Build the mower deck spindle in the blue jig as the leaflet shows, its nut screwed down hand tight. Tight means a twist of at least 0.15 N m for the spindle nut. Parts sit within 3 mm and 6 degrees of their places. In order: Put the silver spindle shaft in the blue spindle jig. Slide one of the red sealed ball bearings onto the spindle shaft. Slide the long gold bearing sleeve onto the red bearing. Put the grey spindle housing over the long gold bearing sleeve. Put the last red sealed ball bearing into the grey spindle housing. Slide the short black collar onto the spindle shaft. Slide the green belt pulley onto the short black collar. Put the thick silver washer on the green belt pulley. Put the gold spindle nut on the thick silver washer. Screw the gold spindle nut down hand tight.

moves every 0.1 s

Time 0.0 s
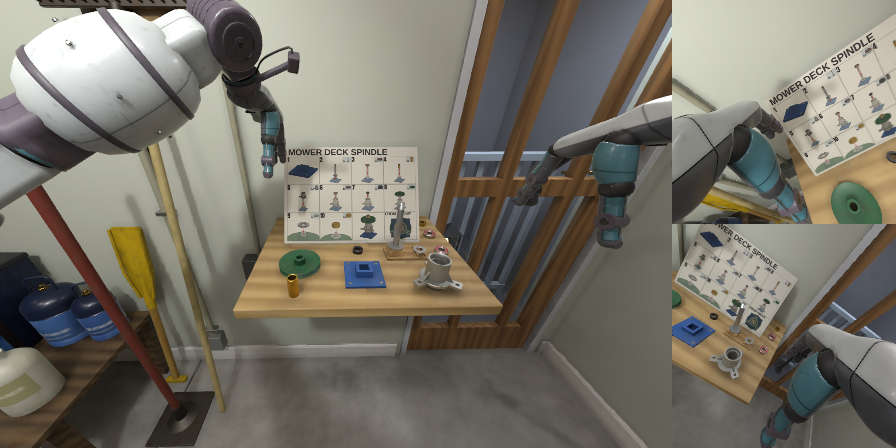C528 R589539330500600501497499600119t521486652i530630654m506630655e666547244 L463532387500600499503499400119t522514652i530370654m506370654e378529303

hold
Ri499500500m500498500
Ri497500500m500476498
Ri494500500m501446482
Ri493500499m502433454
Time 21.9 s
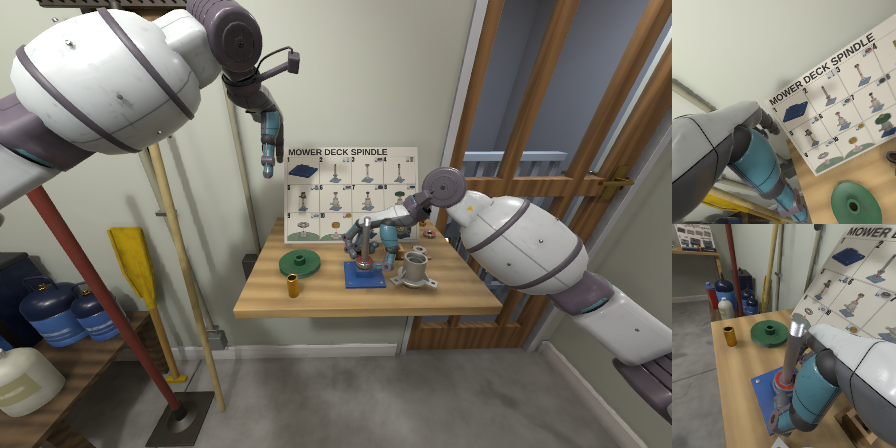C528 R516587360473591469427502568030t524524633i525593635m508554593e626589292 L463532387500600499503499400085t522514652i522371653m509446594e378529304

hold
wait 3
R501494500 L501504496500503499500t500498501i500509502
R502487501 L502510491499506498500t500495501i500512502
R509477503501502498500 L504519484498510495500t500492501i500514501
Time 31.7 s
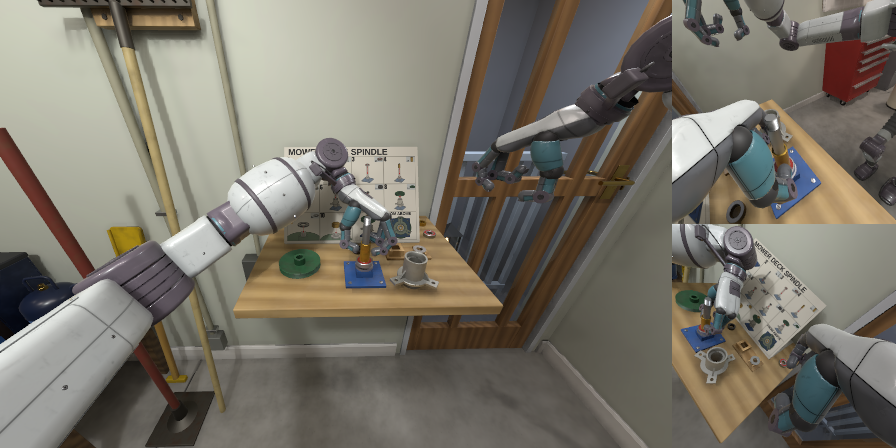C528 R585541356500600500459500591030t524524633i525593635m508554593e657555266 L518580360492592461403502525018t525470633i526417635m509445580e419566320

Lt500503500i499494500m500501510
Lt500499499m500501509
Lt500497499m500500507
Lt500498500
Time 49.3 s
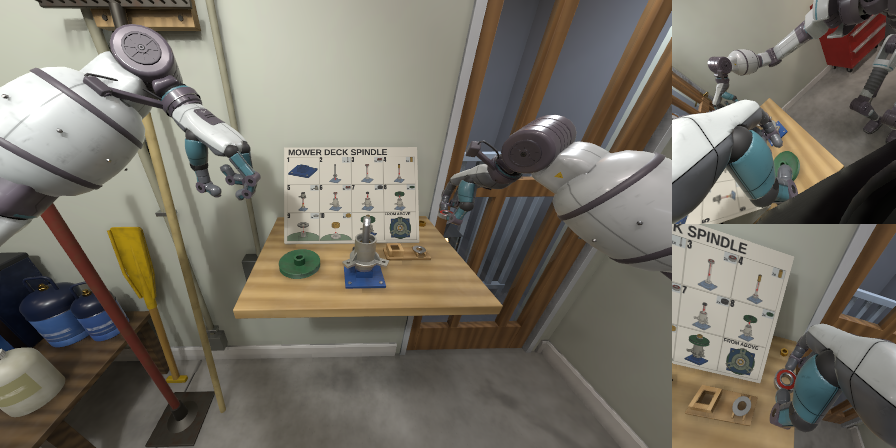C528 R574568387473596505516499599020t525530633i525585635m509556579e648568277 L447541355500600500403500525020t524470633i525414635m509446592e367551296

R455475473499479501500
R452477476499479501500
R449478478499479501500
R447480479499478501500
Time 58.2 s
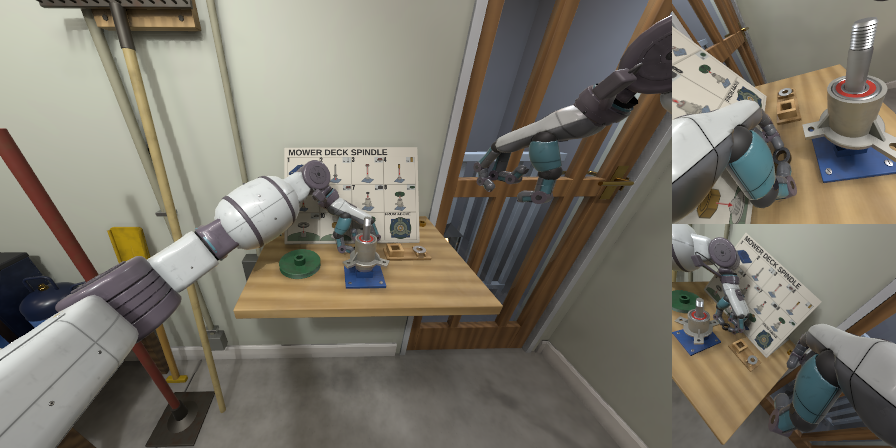C528 R585542356500600500466500594030t524523633i524592635m509554593e657555266 L516597386506596474403500476011t525465633i526421635m509446584e413572318

L501496500
L501488500m500500496
R500500500 L500474500t500495498i501506498m500499497e500484504
L500462499t500498499i500504499e501478505
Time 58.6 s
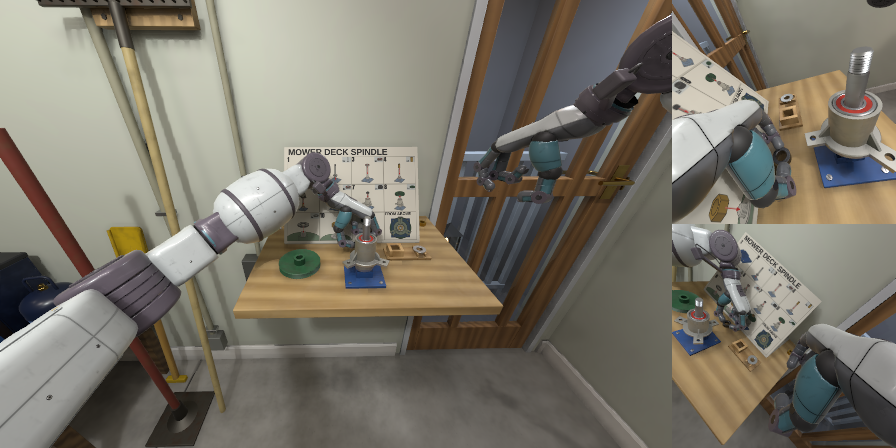C528 R585542356500600500466500594030t524523633i524592635m509554593e657555265 L516590386506596473403500476012t524465633i526421635m509445580e413569318

L500452497500502500500i500503499e502474505
L501448494499503500500m500499501e505473506
L501447491499505500500e506472506
L501448487500507500500i501504498m500500502e506473505
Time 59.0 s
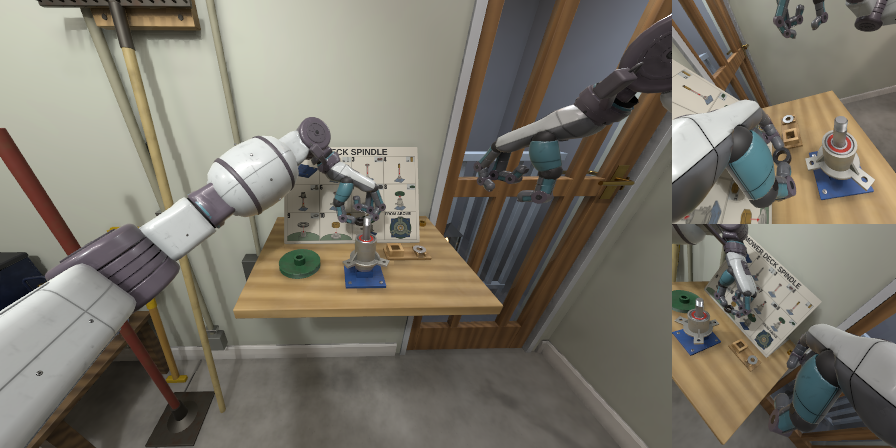C528 R585541356500600500466500594030t524523633i524592635m509554593e657555265 L517569383505596473402500481013t524465633i526420636m509444580e415558320

L502453480500511500500e507476504
L503460473500515500500
L503472469499517500500i501505498
L503483467499518501500t501497499m500500499
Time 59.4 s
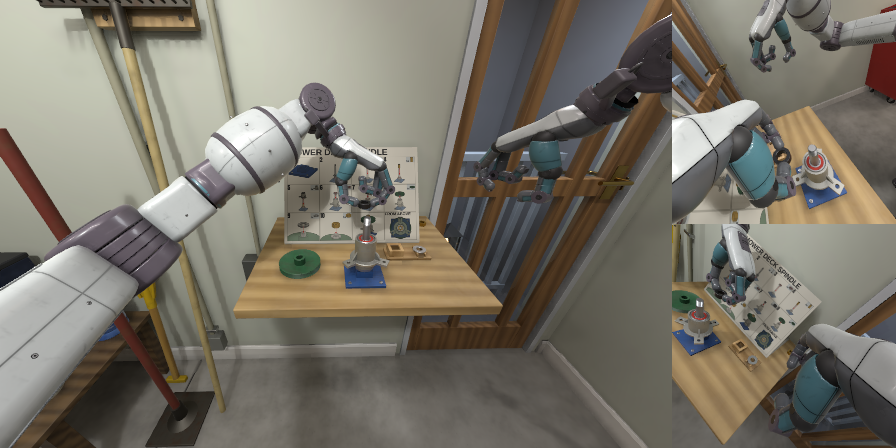C528 R585541356500600500466500594030t524523633i524592635m509554593e657555266 L517554372500596473400501502012t524465633i526420635m509445581e417551322

L503492467499519501500t501496499i501506498m500499498
L503495468499518500500t501496498
L502500477499513500500t501495498i501507497
L501503486499508500500m500500499e501501500
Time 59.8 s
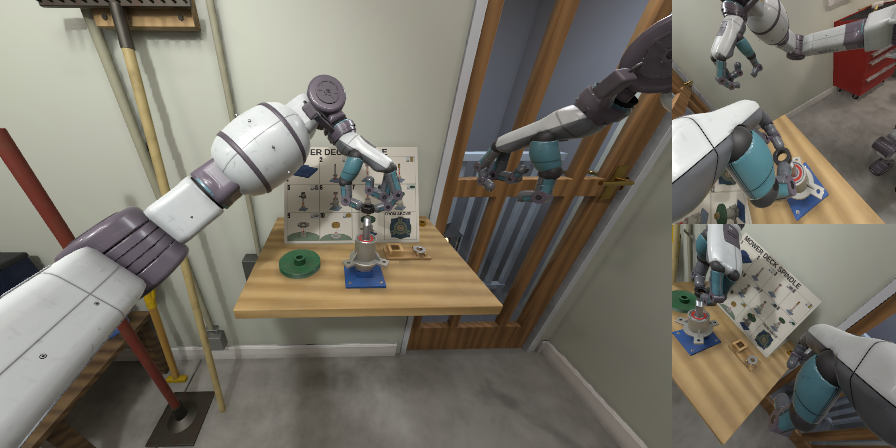C528 R585541356500600500466500594030t524523633i524592635m509554593e657555266 L518553361494596474403500523012t525465633i526421635m509444580e420552322

L501504494
L500502498t500497499i501505498
Lt500499499i500503499
Lm500500501
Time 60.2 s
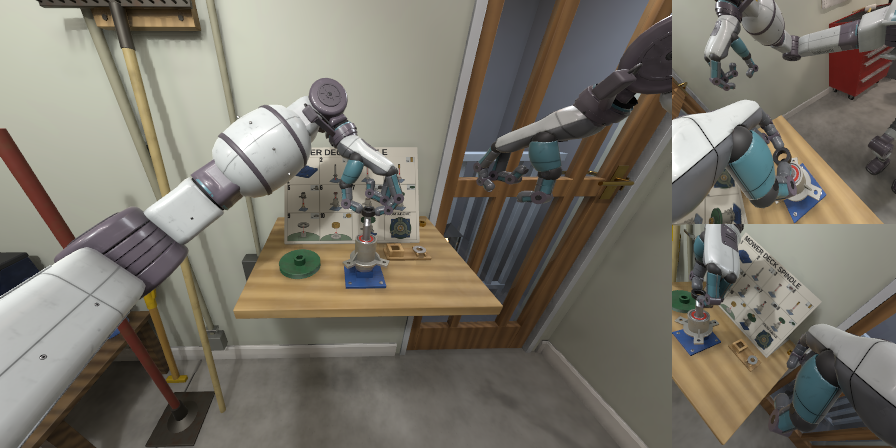C528 R585542356500600500466500594030t524523633i524592635m509554593e657555265 L518554360494596473403500524013t525465633i526420635m509444579e419552322

Lm500501502
L500500501
L499501501
L499504501
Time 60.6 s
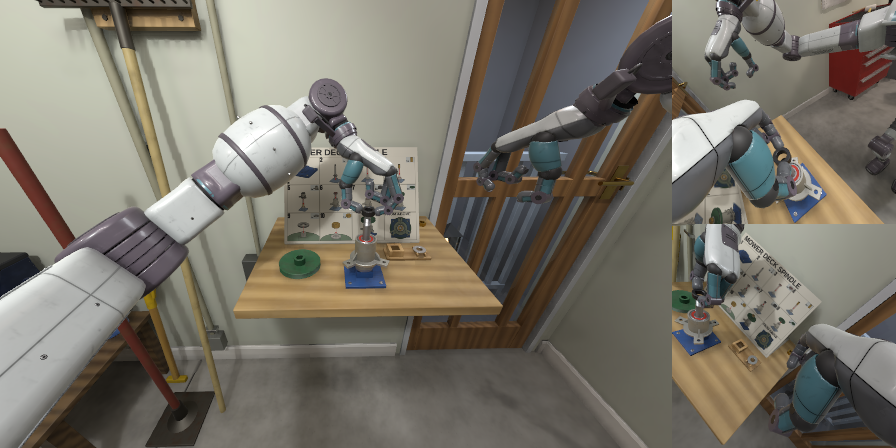C528 R585542356500600500466500594030t524523633i524592635m509554593e657555265 L518554360494596473403500524012t525465633i526420635m509445581e420552322

L499507501
L500509500
L500510500
L500514500
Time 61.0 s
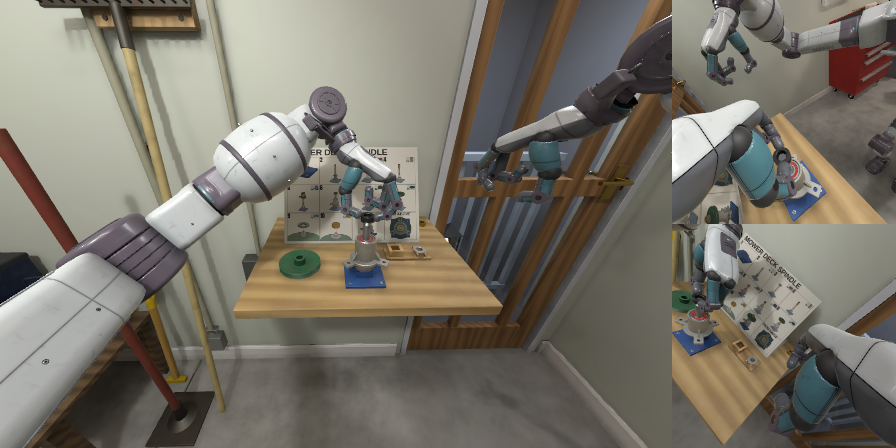C528 R585542356500600500466500594030t524523633i524592635m509554593e657555265 L517557360494596473403500524012t525465633i526420635m509445581e419554322

L500518500
L500523500
L500525500
L500520500
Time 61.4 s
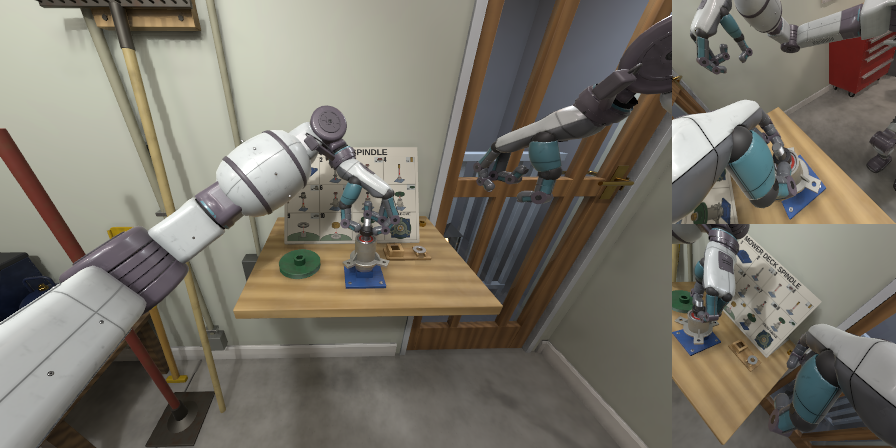C528 R585542356500600500466500594030t524523633i524592635m509554593e657555265 L518567360494596473403500524012t525465633i526420635m509445581e418560321

L500512500t500499500m500500501
L500505500i500501500m500500501
Lt500501500i500499500m500500499
Lm500500499
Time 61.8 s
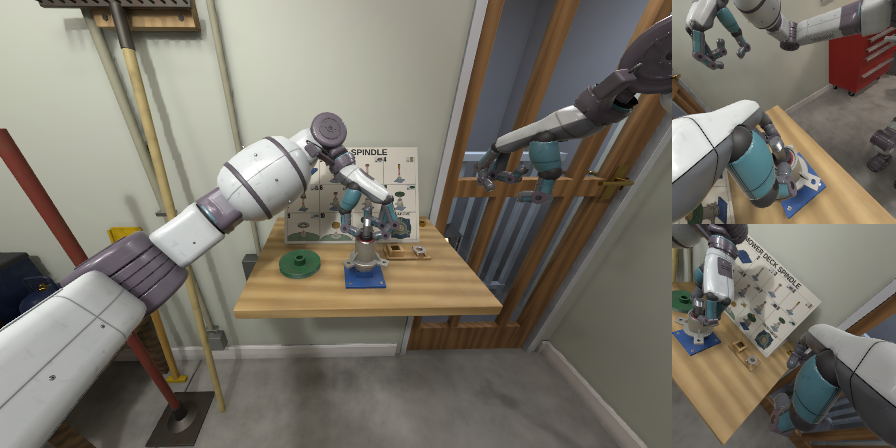C528 R585542356500600500466500594030t524523633i524592635m509554593e657555265 L518569360494596473403500524014t525466633i526419636m509445581e418562321

Lt500501500i500499500
Lt500501500i500499500
Lt500504501i499497500
Lt500508500i499492499m500501504
Li499491499m500500507
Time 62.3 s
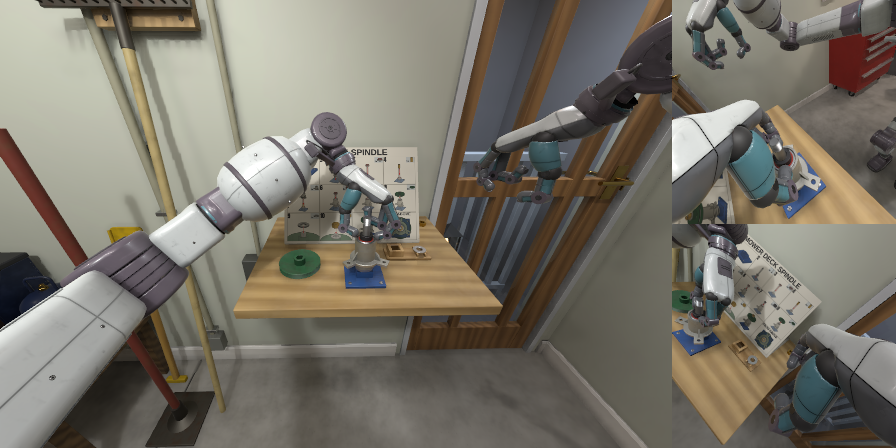C528 R585542356500600500466500594030t524523633i524592635m509554593e657555265 L518569360494596473403500524022t525472633i525413635m509446583e418562321

Lt500504500i500495500m500500508
Lt500499500i500499500m500500507
Li500501500m500500505
Li500501500m500500504
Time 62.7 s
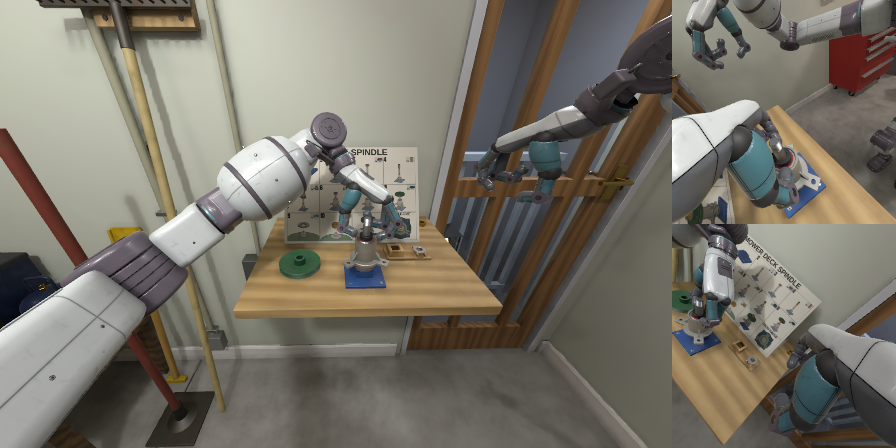C528 R585542356500600500466500594030t524523633i524592635m509554593e657555265 L518569360494596473403500524024t524473633i525411635m509446591e418562321

hold
hold
L501497505
L501493510
L496487517e506483504
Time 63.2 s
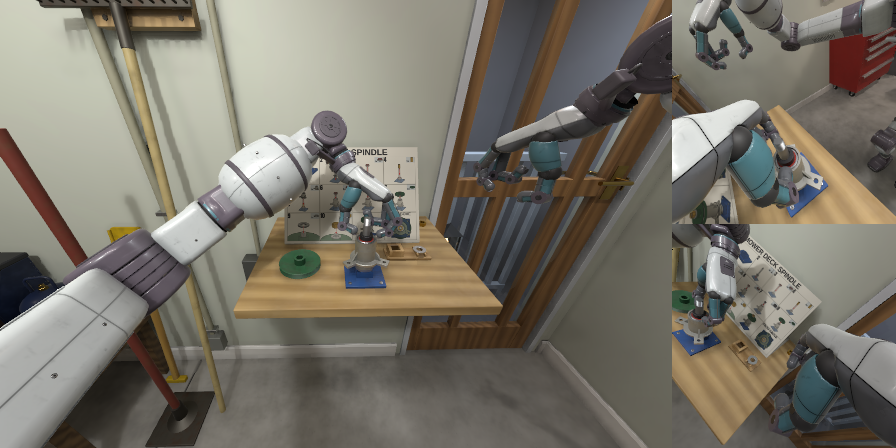C528 R585542356500600500466500594030t524523633i524592635m509554593e657555265 L518568362494596473403501524024t524473633i525411635m509446593e419560321

L488486521501498501500e501482503
L472489520502496500500e486489498
L458496515502494500500e471499492
L448502508503494499500e459505487
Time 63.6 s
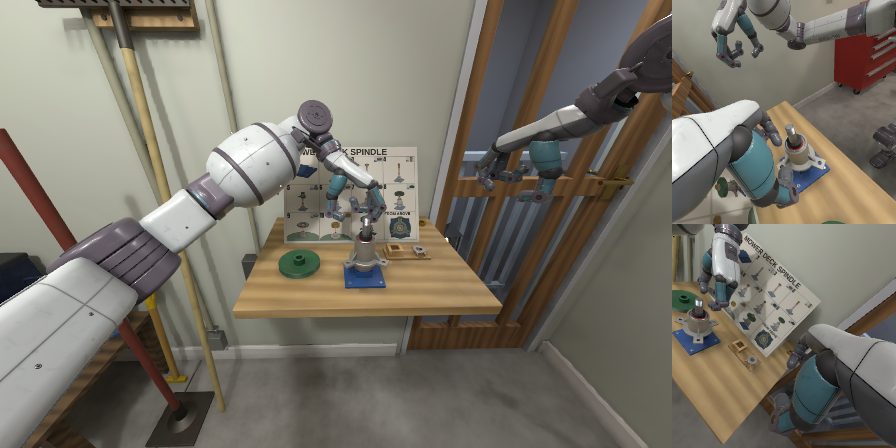C528 R585541356500600500466500594030t524523633i524592635m509554593e657555265 L508563370495597474402500520024t525473633i525411635m509446593e414556321

L446508502503494500500e455510483
L448514500503494500500e455513481
L451518499502494500500e458514480
L459523499501495500500e465515481
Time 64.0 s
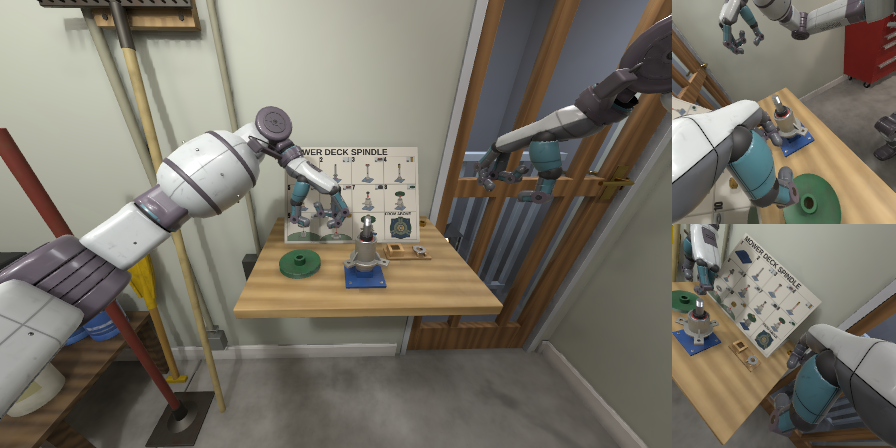C528 R585541356500600500466500594030t524523633i524592635m509554593e657555265 L487569371497598478401500511024t525473633i525411635m509446593e396561313

L468527499501497500500e473516483
L479532500501498500500e481517486
L487533500
L494527500
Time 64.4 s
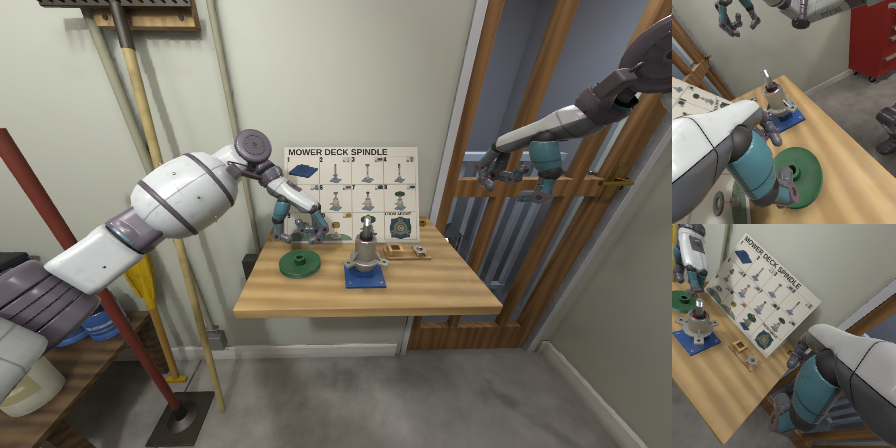C528 R585541356500600500466500594030t524523633i524592635m509554593e657555265 L477581371499598480400500507024t525473633i525411635m509446593e387568307

L498518500
L500509500
hold
hold
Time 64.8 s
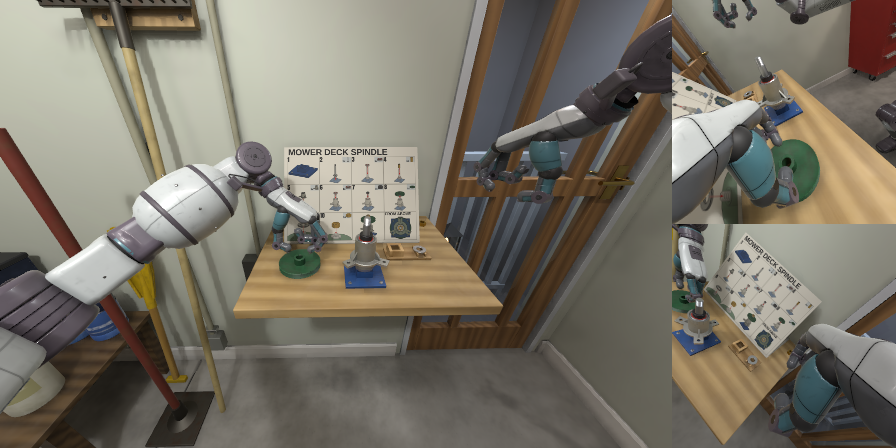C528 R585541356500600500466500594030t524523633i524592635m509554593e657555265 L476586371498598479400500507024t525473633i525411635m509446593e386570306

hold
L500503500
L501508500
L501514499
L501517499
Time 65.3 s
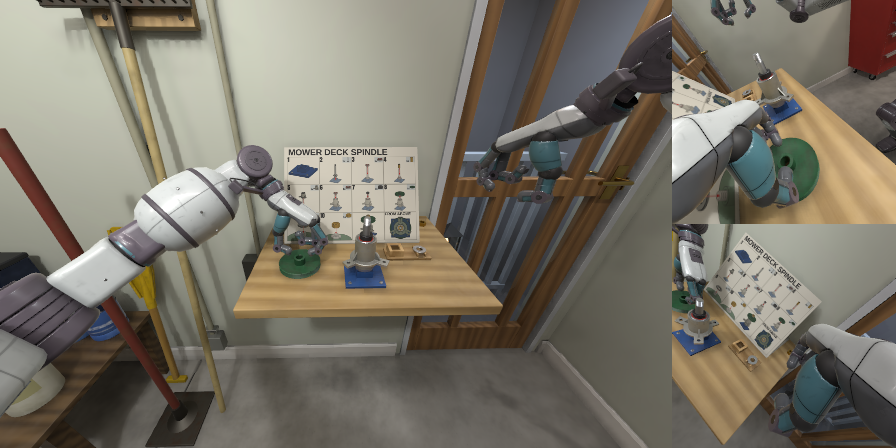C528 R585541356500600500466500594030t524523633i524592635m509554593e657555265 L477589371498598479400500507024t525473633i525411635m509446593e386572306

L500515500
L500510501
L500505500
hold
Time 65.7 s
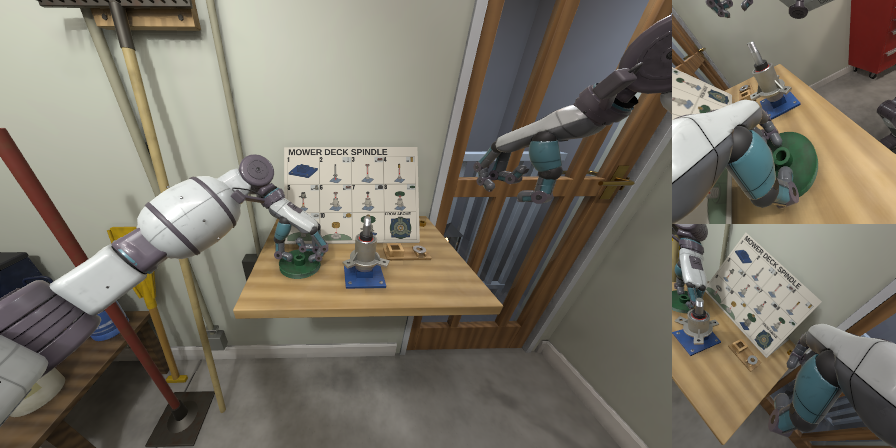C528 R585541356500600500466500594030t524523633i524592635m509554593e657555265 L477593371498598479400500507024t525473633i525411635m509446593e386574305

hold
Lt500499500i500502500
Lt500496500i501505500
hold
Lt500496500i501505500
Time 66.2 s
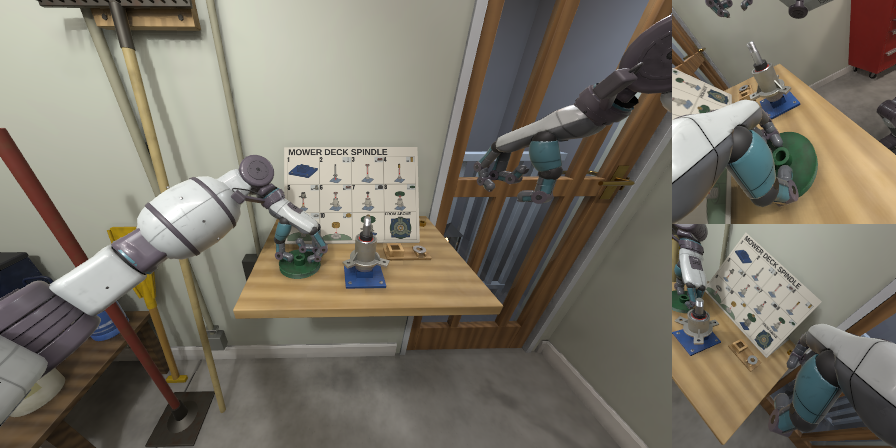C528 R585541356500600500466500594030t524523633i524592635m509554593e657555265 L477593370498598479400500507020t525471633i526414635m509446593e386574305

Li500505500
Lt499500500i500505500
Lt499503500i500505500
Lt500503500i501505500
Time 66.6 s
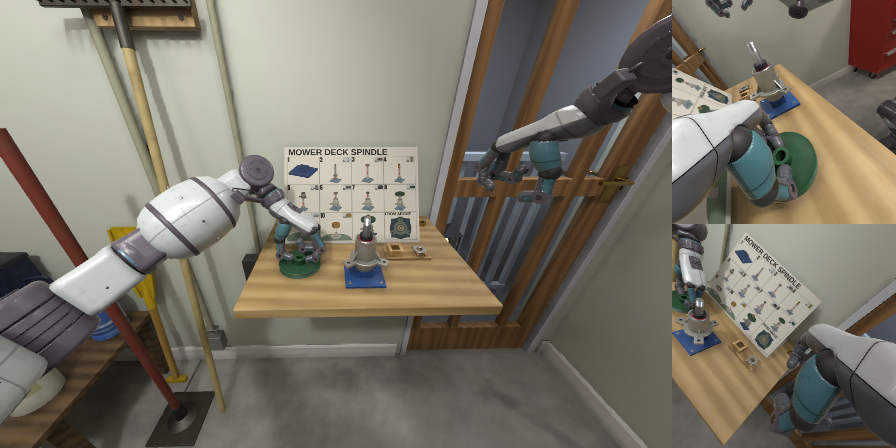C528 R585541356500600500466500594030t524523633i524592635m509554593e657555265 L477593370498598479400500507016t524469633i526420635m509446593e386574305

Lt500497499i500502499
Lt501490498i501506497m500500497
Lt501489497i501507496m500501496
hold
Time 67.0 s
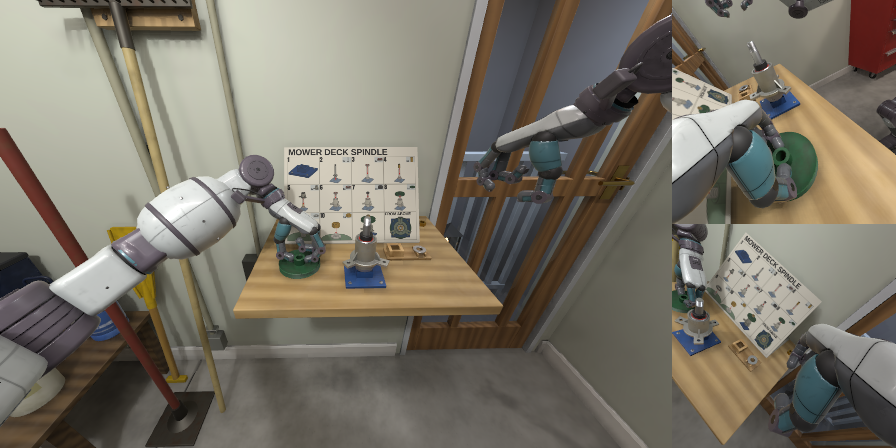C528 R585541356500600500466500594030t524523633i524592635m509554593e657555265 L477593370498598479400500507013t524467633i526422635m509446590e386574305

L500500500t501490497i502510496m500500496
Lt501490497m500500496
Lm500500496
Lt501490496i502511495m500500496
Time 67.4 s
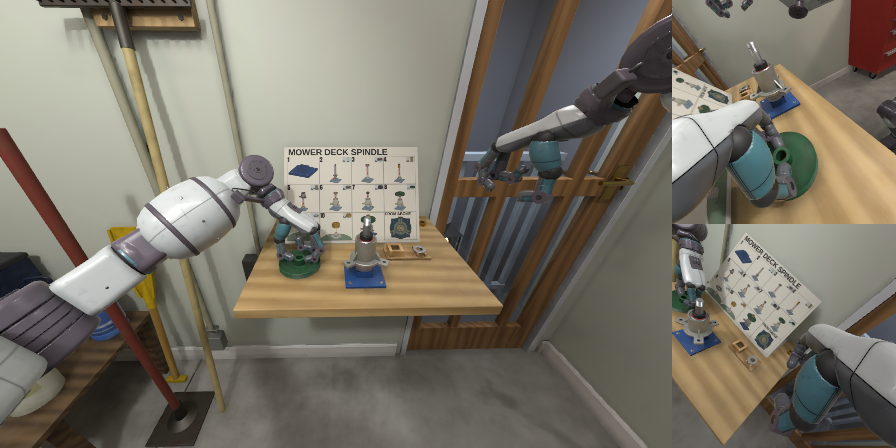C528 R585541356500600500466500594030t524523633i524592635m509554593e657555265 L477593371499598479400500507012t524466634i527422635m509446586e386574305

Lm500500496
L500500500m500500496
L500495500
L500488500m500499497
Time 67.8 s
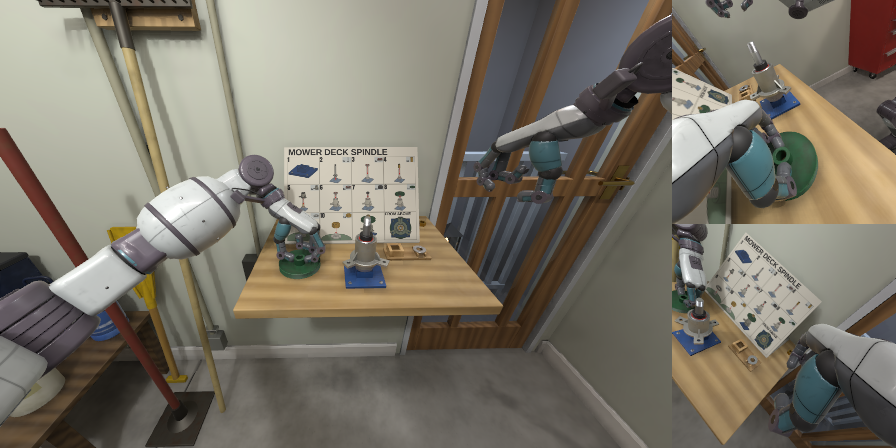C528 R585541356500600500466500594030t524523633i524592635m509554593e657555265 L476593371499598479400500507011t525466633i527422635m509446581e386574305

L502474500e501485505
L504463501t500488495i502513494m500498498e504479508
L508452503500501500500i502514493e510474512
L513449505e517473515
